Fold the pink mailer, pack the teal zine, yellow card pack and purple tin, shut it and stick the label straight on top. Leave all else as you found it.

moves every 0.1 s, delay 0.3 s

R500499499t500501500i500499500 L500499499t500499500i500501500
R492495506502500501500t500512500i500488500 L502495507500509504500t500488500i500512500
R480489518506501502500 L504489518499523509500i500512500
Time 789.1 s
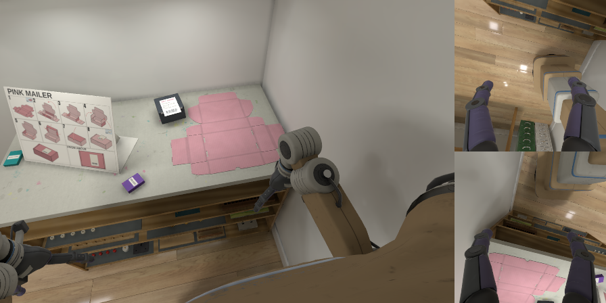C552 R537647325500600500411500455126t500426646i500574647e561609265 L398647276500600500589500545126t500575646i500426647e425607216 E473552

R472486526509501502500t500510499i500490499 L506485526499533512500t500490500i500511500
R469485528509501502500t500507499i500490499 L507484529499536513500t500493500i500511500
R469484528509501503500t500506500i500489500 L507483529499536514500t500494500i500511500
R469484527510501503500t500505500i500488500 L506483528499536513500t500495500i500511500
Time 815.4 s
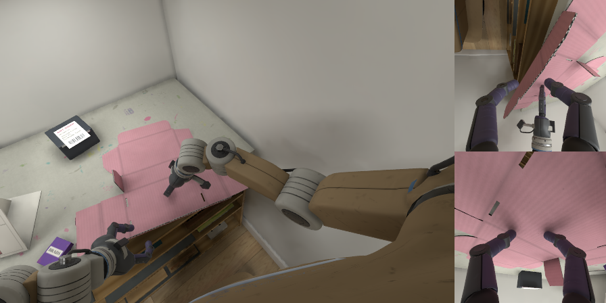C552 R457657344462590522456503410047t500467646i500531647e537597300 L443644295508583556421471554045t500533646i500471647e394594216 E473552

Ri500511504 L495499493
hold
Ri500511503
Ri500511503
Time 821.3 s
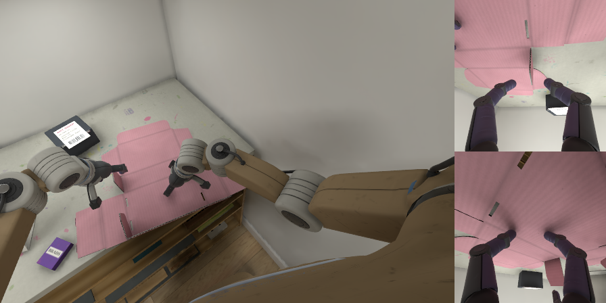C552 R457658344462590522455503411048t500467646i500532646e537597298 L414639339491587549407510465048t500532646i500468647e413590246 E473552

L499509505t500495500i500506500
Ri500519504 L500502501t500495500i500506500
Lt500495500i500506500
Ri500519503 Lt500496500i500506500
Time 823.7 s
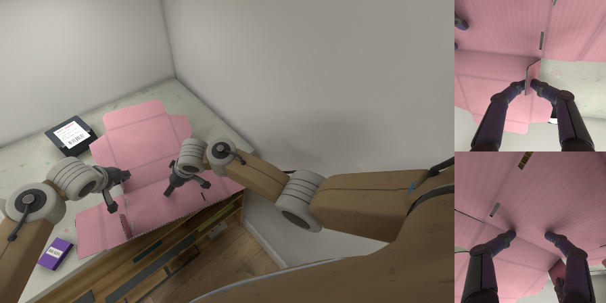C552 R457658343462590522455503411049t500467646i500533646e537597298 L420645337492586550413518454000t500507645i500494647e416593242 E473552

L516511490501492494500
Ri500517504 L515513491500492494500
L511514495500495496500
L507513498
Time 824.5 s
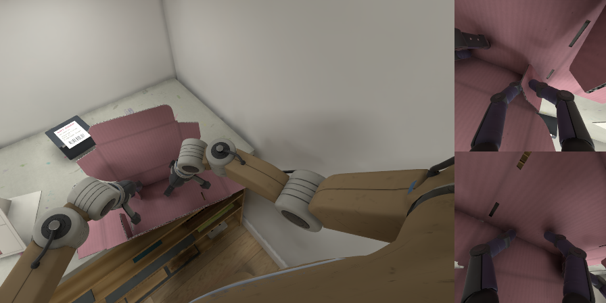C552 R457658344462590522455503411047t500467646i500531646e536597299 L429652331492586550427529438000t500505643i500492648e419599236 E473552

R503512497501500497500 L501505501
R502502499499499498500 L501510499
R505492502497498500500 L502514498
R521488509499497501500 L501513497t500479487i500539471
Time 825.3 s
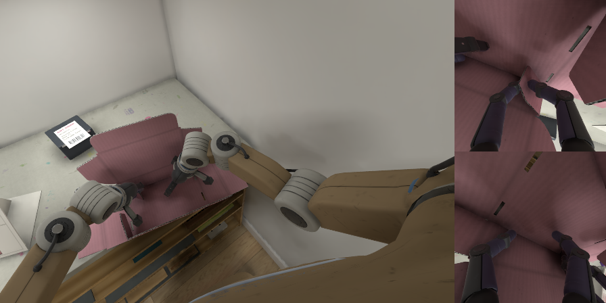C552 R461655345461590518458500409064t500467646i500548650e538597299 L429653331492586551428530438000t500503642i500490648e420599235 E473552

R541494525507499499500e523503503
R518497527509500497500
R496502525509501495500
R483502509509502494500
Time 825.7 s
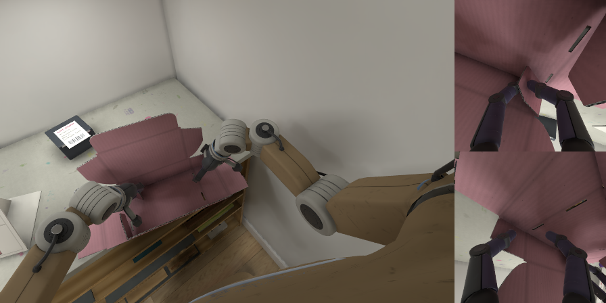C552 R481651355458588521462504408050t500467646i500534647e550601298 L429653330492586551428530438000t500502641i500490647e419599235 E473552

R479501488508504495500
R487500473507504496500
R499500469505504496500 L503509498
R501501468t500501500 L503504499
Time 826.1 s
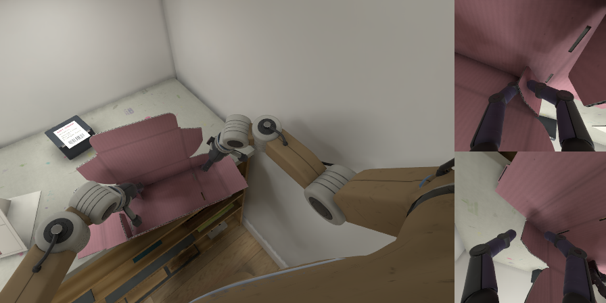C552 R482652364464587532462518409048t500467646i500532647e553599302 L429653330492586551428530438000t500502641i500490647e419599235 E473552

R497500468500500500500 L503499499
R490498470498498503500 L502499499
R484497473497497504500t500502499 L500499499
R477497478496496504500
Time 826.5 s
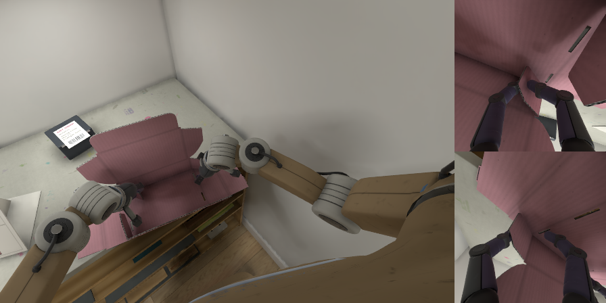C552 R479652350470587540458526413049t500466646i500532647e558602297 L429653330492586550428530438000t500503642i500490647e420599235 E473552

R472498484496496504500t500503499 L500502498
R470498494496497503500 L500507498
R470497501497497503500t500504500 L501512498
R473497509497498503500t500502500 L500512498
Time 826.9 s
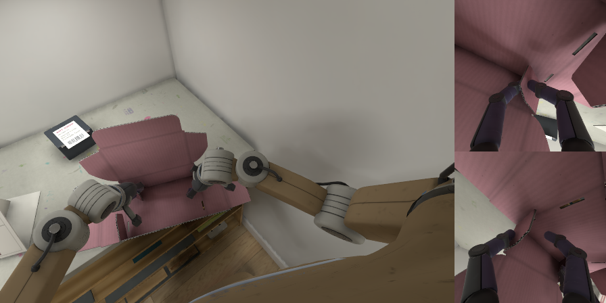C552 R472651340464587535461520410050t500466646i500532647e553603293 L429652330493586550427530438000t500503642i500491647e420599234 E473552

R479498513497498502500e476491506
R487498509498498502500t500498501
R496497502498498502500t500496501
R507497497499498503500t500495501 L500510495498501500500
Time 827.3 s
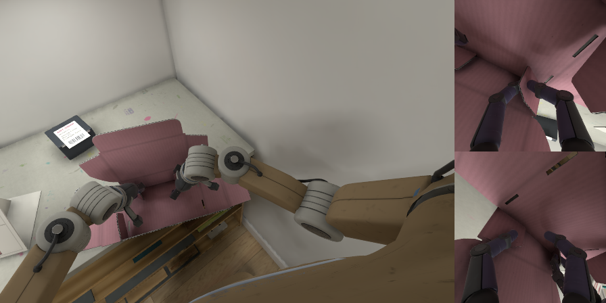C552 R461651341460587530463515408044t500471645i500532647e545601296 L430653331493586551428531438000t500502641i500490647e419599235 E473552

R514498494500498503500t500495501
R519500491501499503500t500496501 Lt500483491i500542472
R520497491502500504500
R520482495505501504500t500498500
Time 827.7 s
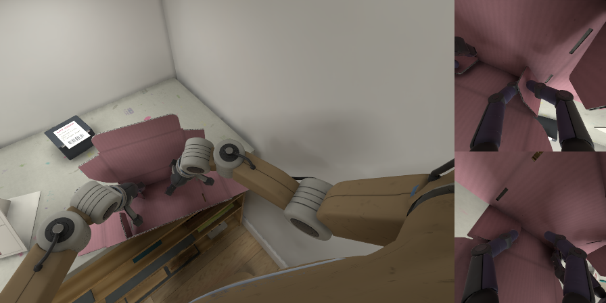C552 R459651342457586526465510407045t500470646i500532647e542600295 L430653331493586551428531438000t500501641i500489647e420599235 E473552

R521468497507502504500
R527471489508501503500t500501500
R532481478507500501500t500502500
R534492469506499500500e546502485
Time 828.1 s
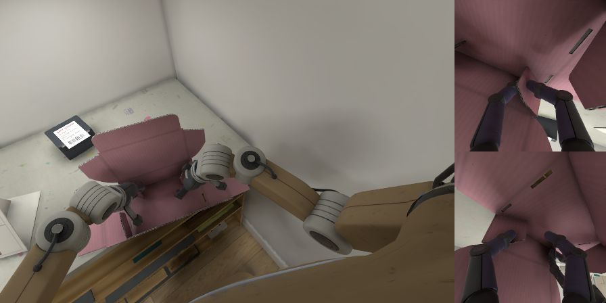C552 R466647339452583529465512407049t500466647i500532647e552604290 L429653331493586551428531438000t500501641i500488648e419599235 E473552

R534500465504498499500
R533502463500497496500
R532501462497496494500
R529500465496496494500
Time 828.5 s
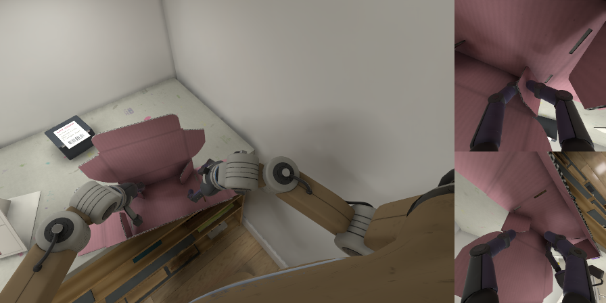C552 R479639331450578538464521409048t500467647i500532647e568606284 L429653331493586551428531438000t500501641i500488648e419599235 E473552

R527500469496496494500e471507419
R522502477497498495500e459499422
R513503486498499496500
hold
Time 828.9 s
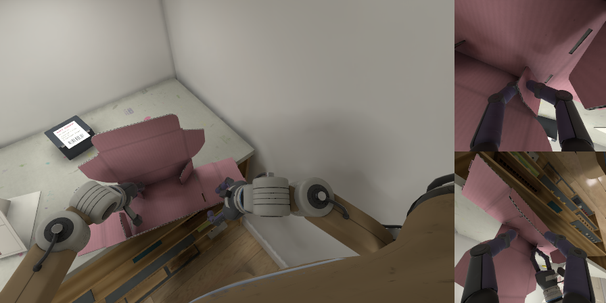C552 R493639316453582534470521407048t500468646i500532647e577607269 L429653331493586551428531438000t500501641i500488648e419599235 E473552

hold
hold
R500499499
hold
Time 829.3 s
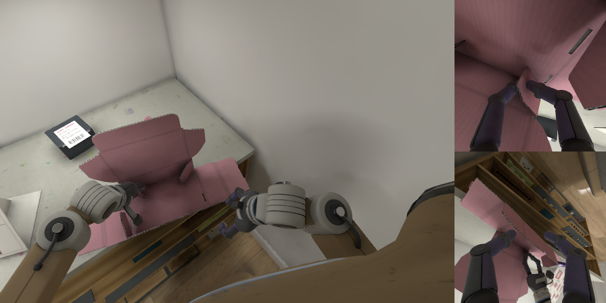C552 R499640310456584531473520406048t500468646i500532647e567607250 L429653331493586551428531438000t500501641i500488648e419599236 E473552

R500498498
hold
hold
hold
R499505500499501502500e534500530
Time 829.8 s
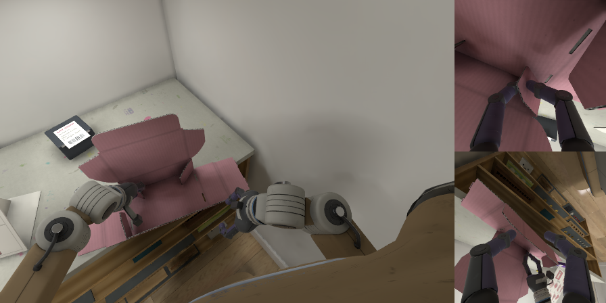C552 R499640310456585530473520406048t500468646i500532647e567607249 L429653331493586551428531438000t500501641i500488648e419599235 E473552

R500514500498503503500e563495559
R506522500497504502500e561487561
R508525500496505502500e536487534
R503522504496505502500e513494513
R493511514496505503500
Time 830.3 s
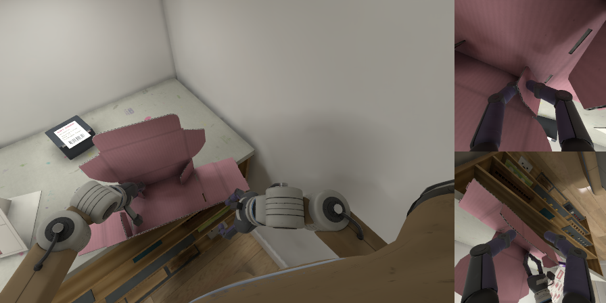C552 R498642310455584530471518406048t500468646i500532647e580606262 L429653331493586551428531438000t500501641i500488648e420599236 E473552

R486501522497505503500
R483497524498505501500
R482497525499506500500
R482498525500508499500
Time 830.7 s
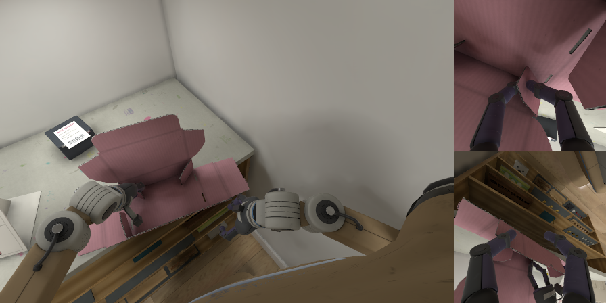C552 R499651313455585529464512408048t500468646i500532647e586604271 L429653331493586551428531438000t500501641i500488648e419599235 E473552

R480498519502508498500
R476497506503505499500t500499500
R475497494502504500500
R474497489500506501500t500500499
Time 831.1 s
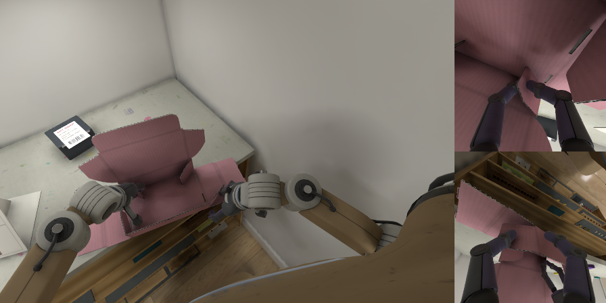C552 R491651324457585531455510411047t500469646i500532647e575607276 L429653331493586551428531438000t500501641i500488648e419599235 E473552

R474496488497508502500i500499500
R476496488494508505500t500501499
R476495487491509508500t500506499i500494499
R477494486488510510500t500509499i500488498
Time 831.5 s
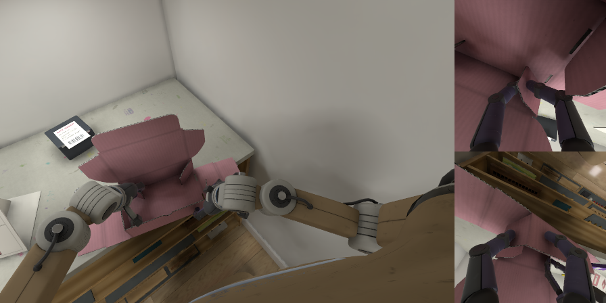C552 R480650324461585536446511416051t500465646i500533647e567605288 L429653331493586551428531438000t500501641i500488648e419599235 E473552

R481494488489508509500t500510499i500488498
R489495494492504506500t500510498i500488497
R499496501495500504500t500508499i500491499
R512496508t500505499i500495499
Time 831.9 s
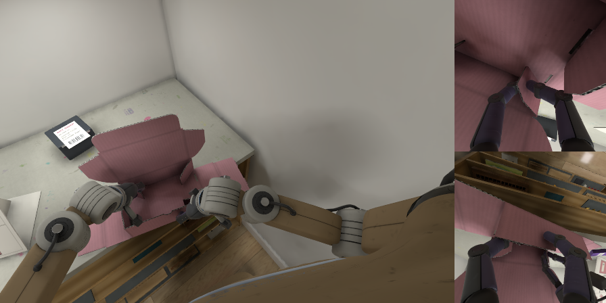C552 R472649319457585531437496423044t500468646i500529646e561607282 L429653331493586551428531438000t500501641i500488648e419599235 E473552

R522497511501500500500t500501500i500497499
R528499511504501498500t500498500i500497499
R526501510505502498500t500499501i500496500e521501500
R525501510504502498500i500496500e521500502
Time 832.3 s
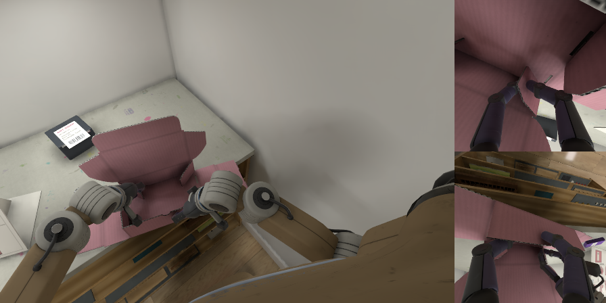C552 R472648319453585523437486424036t500475645i500528646e556609269 L429654331493586551428531438000t500501641i500488648e420599235 E473552

R520501509504502497500t500497501i500500499e517500504 L501510496
R512500506t500494501i500503500e511500504
R505500502e505500502
Rt500497500e502499502
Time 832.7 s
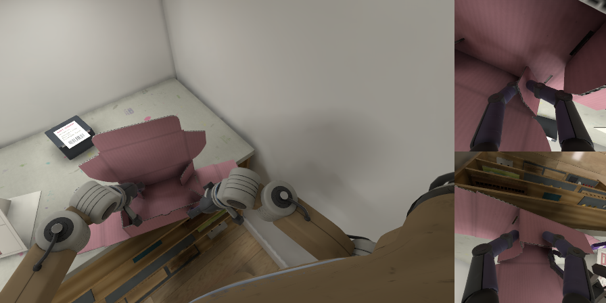C552 R481648322455585528436491424039t500474645i500529647e562609269 L429653331493586551428531438000t500501641i500488648e419599235 E473552

hold
R508501501501502501500t500490500i500509500
R525505504504506504500i500511500 L502511498
R540509506507510506500t500493500i500508500 L502512499
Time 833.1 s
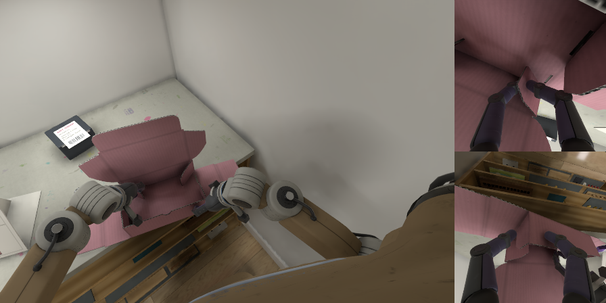C552 R484648324457585530435494424048t500468646i500533647e565609270 L429653331493586551428531438000t500501641i500488648e419599235 E473552

R545510507508511507500i500502500e557485497
R546510508508511508500e547485485
R545510509508510508500
R544511509509511507500
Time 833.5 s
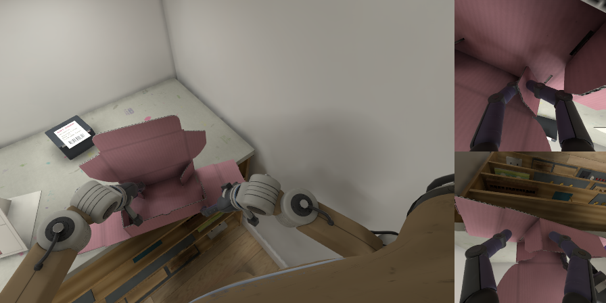C552 R496651326456580540428495431066t500459646i500542647e584605271 L429654331493586551428531438000t500501641i500489648e419599236 E473552

R542513507511513506500
R537519506511514505500
R525530503511514504500
R511533504510513503500
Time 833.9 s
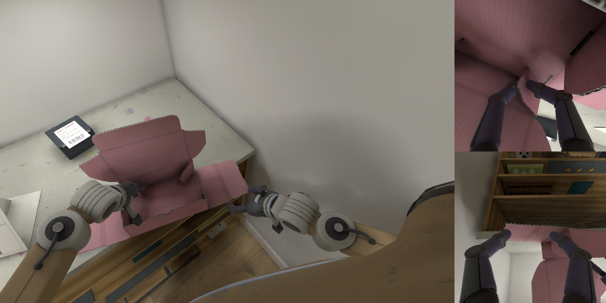C552 R515656330455569557418494443066t500459646i500541647e598599262 L429653331493586551428531438000t500501641i500489648e419599236 E473552

R498520510508510500500
R491507518506507498500
R489502522504506498500
R490502519503504499500
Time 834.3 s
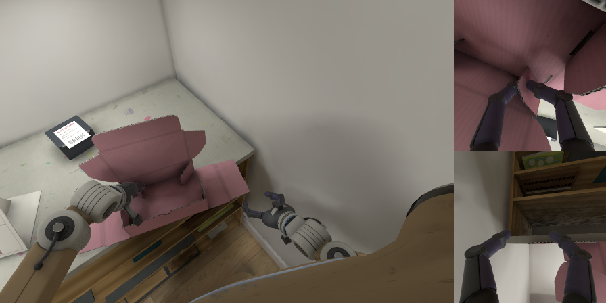C552 R524665332462558572410496457066t500459646i500541647e593600255 L429653331493586551428531438000t500501641i500489648e419599236 E473552

R494501511501499501500
R499495505498497505500
R502481502495499510500
R501470500492501513500
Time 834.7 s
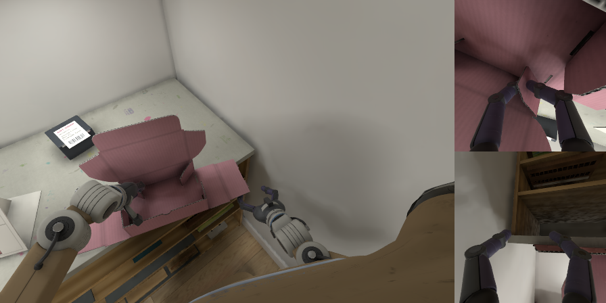C552 R520668340470553579407500464066t500459646i500541647e582605257 L429653331493586551428531438000t500501641i500489648e419599236 E473552

R497467497489503514500
R492468496487504514500
R487470494485504512500
R485473493485504510500 L501509499
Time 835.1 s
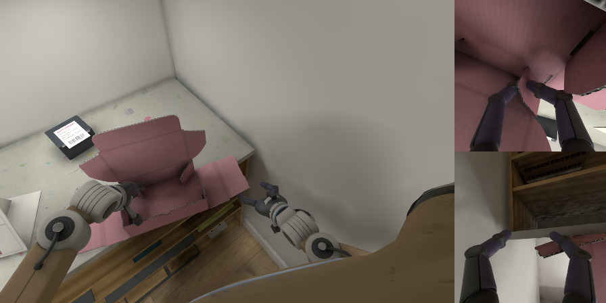C552 R520661341462554575408487463066t500459646i500541647e589603258 L429653331493586551428531438000t500501641i500489648e419599236 E473552

R486479494487504507500i500501499 L501502499
R487486494490504505500 L501497500
R488488494491504504500
R487488492490504504500 L500502499
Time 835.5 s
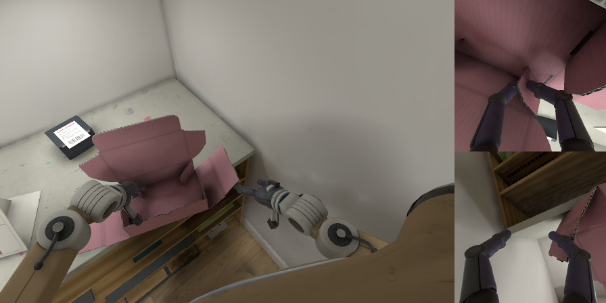C552 R516649338457561566410464474065t500459646i500540647e593601259 L429653331493586551428531438000t500501641i500489648e419599236 E473552

R480487489487505507500i500502500 L501510497
R475489487485507509500 L501514497
R474492487485508509500i500503500
R473495488486510507500 L501513497
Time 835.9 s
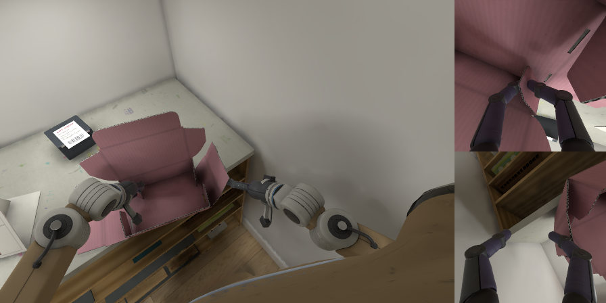C552 R511644335456567559412455485064t500459646i500540646e590602259 L429653331493586550428530438000t500502642i500490648e420599236 E473552

R474497491489513504500i500512501e459511492
R476500492492516502500i500513501e450510490
R480503492493517501500i500511500e449507495
R485505493494517501500i500510499e455504498
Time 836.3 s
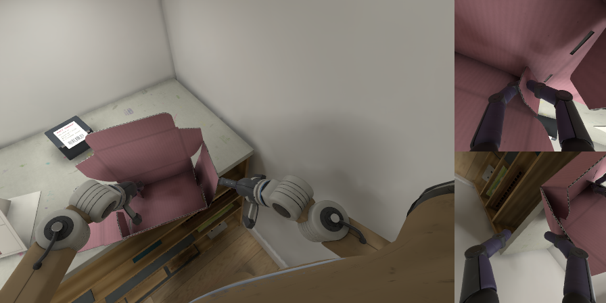C552 R501641330453573550418443507057t500459646i500533646e581606260 L428653332492585551428531438000t500501642i500489647e418599236 E473552

R486507494495517502500i500508499e459501495
R486507495495516503500e463499491
R485506495494515505500i500505499e472499493
R485505495493512507500i500504499e483500498
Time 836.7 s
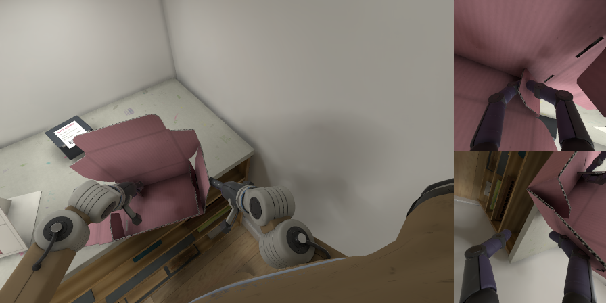C552 R494640326459575552428438532067t500459646i500542647e565608255 L428653332493585552428532438000t500501641i500489647e419599236 E473552

R486504497492511508500i500502499e490500498
R488504497492510509500e492499496
R489503498492509509500i500501499
R490503499492508509500i500501499
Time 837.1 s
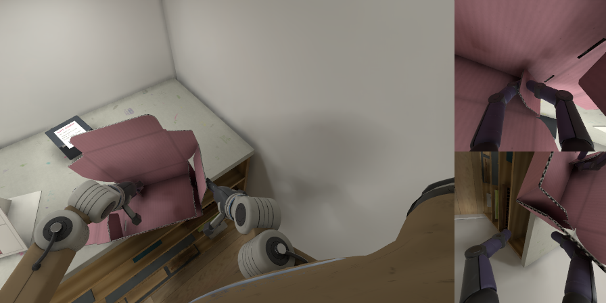C552 R490641323461575554445434552069t500459646i500545647e558608252 L428653332493585552428532438000t500501641i500489647e419599236 E473552

R491502504495504505500
R492502508498501501500i500502500
R493501510
R492501510500499498500
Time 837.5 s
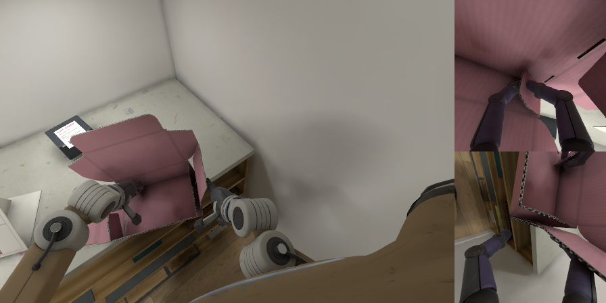C552 R486642321456574551465434566066t500459646i500542646e558607249 L428653332493585552428532438000t500501641i500489647e419599236 E473552

R492502510500499498500
R491502509i500505501
Ri500506501
R493501502500498497500i500507501
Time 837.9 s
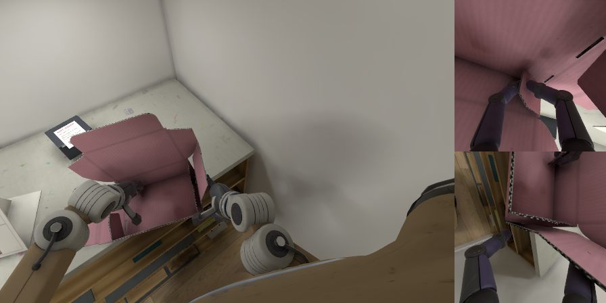C552 R484642324455574551469434569064t500459646i500539646e557607250 L428653332493585552428532438000t500501641i500489647e419599236 E473552

hold
Ri500508501
hold
R496502502i500509502
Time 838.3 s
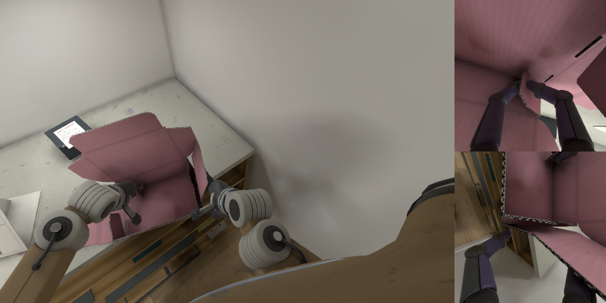C552 R484642326455574551470434569063t500459646i500538646e555607251 L428653332493585552428532438000t500501641i500489647e419599236 E473552

R503502503
R510501505i500510501
R515500506
R518500505
R519500505i500505499
